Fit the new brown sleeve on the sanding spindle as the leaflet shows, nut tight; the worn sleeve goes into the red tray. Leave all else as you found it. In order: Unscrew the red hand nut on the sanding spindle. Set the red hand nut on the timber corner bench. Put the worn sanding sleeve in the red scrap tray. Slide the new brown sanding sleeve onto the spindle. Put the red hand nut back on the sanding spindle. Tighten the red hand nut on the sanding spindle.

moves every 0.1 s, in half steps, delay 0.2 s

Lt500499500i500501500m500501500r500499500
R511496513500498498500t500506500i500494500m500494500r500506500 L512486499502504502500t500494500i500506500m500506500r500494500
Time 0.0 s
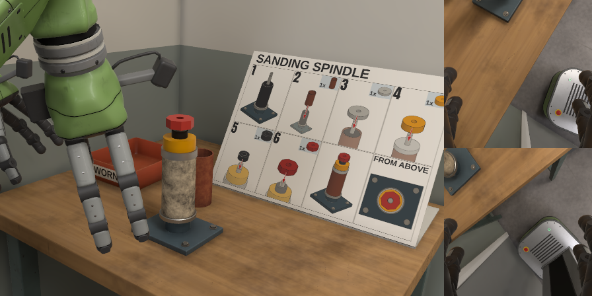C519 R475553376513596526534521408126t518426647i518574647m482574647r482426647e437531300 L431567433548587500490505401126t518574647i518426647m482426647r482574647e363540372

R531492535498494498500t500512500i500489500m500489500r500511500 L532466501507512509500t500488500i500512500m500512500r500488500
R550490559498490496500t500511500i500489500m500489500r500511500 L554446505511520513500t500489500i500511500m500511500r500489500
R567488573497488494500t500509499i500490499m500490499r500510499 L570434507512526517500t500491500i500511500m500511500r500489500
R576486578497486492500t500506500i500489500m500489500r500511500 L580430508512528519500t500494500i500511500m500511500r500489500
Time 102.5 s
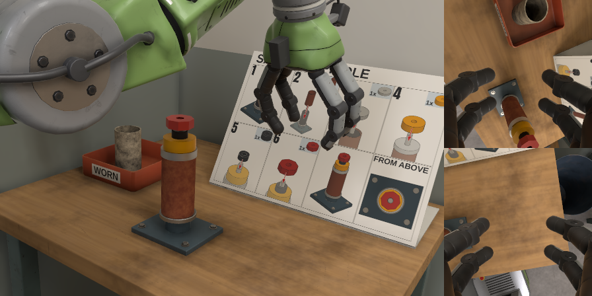C519 R534541408521595522572500431061t519462647i518538646m482538646r482462646e470512344 L457537465522595522576469557050t519533647i518467647m482467647r482533647e398521405

hold
hold
hold
L498500498
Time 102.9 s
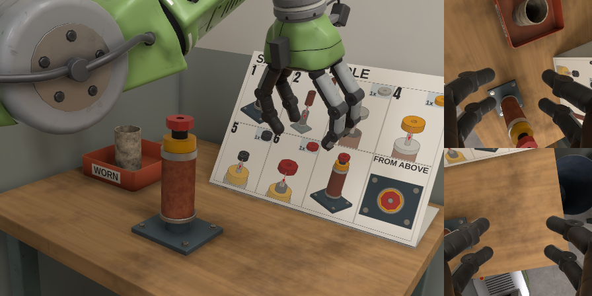C519 R534541408521595522572500431061t519462647i518538646m482538646r482462646e470512344 L457537465521595522576470557050t519533647i518467647m482467647r482533647e399520405

hold
hold
hold
hold
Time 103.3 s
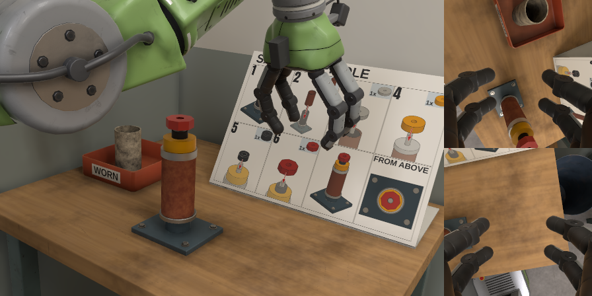C519 R534541408521595522572500431061t519462647i518538646m482538646r482462646e470512344 L457538465521595522576470557050t519533647i518467647m482467647r482533647e399521405

hold
hold
hold
hold
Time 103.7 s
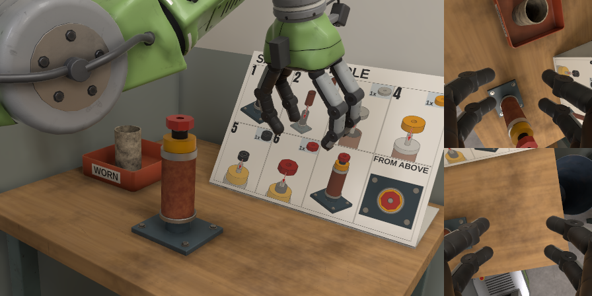C519 R534541408521595522572500431061t519462647i518538646m482538646r482462646e470512344 L457538465521595522576470557050t519533647i518467647m482467647r482533647e399521405

hold
hold
hold
hold
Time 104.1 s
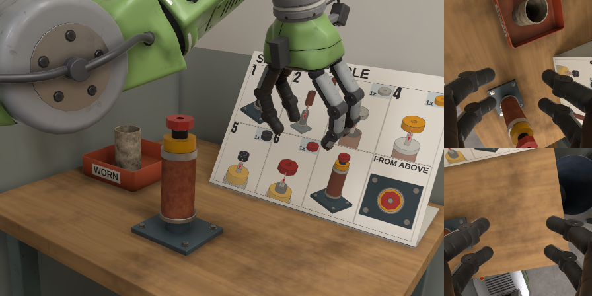C519 R534541408521595522572500431061t519462647i518538646m482538646r482462646e470512344 L457538465521595522576470557050t519533647i518467647m482467647r482533647e399521405

done
